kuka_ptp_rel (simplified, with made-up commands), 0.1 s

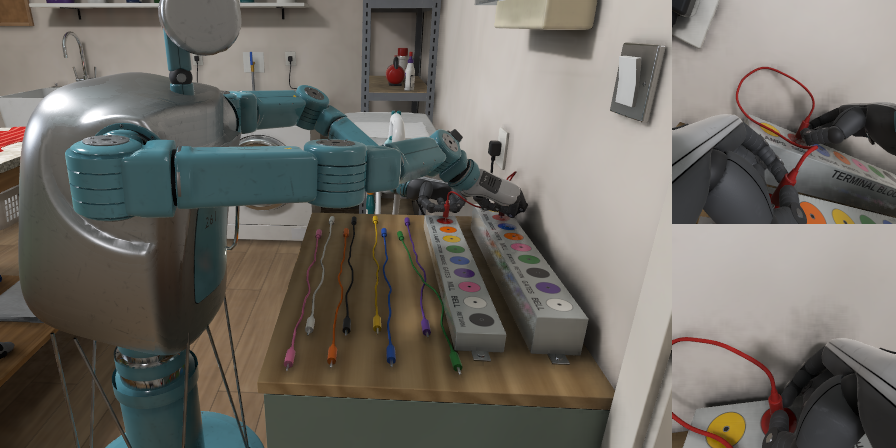R joints 102 -15 -94 42 -133 53 -64, 723 152 72, 29 56 -77, 88 -47 -1, 1, tips 18 35 107, 19 56 108, 7 45 63. L joints 102 61 -117 98 68 17 93, 618 194 55, 15 -94 -30, -99 -15 -3, 0, tips 19 -35 106, 19 -56 108, 6 -45 63. Torso joints 175. Base. Camera 445 -842 436, -7 93 -37, 100 7 0

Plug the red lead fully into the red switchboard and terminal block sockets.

R: PTP_REL {A1 -0.11, A2 -0.10, A3 -0.03, A4 -0.21, A5 0.00, A6 -0.11, A7 -0.06}
R: GRIP(0.0)
L: PTP_REL {A1 -3.72, A2 0.96, A3 4.48, A4 1.48, A5 10.15, A6 -1.46, A7 -10.91}
L: GRIP(0.0)
L: SET_thumb({thumb_x 0.0, thumb_y 1.1, thumb_z 1.0})
L: SET_index({index_x -0.1, index_y -1.1, index_z 1.0})
